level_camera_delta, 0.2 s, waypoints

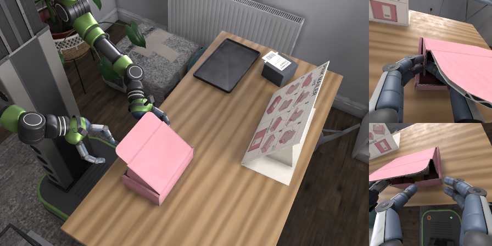R -232 927 573, 71 67 -22, -47 22 -85, 52, tips 0 -35 145, 12 34 147, -12 34 146. L -53 991 698, 67 48 -56, -57 -13 -81, 0, tips 0 -4 141, 12 -19 145, -12 -19 145. Base. Camera 1900, 3 80 60, 100 -3 0

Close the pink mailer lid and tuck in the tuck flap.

R500474512511497519499t500500500i500500500m500500500 L499501499500500501500t500485490i500511497m500513495 B500500500
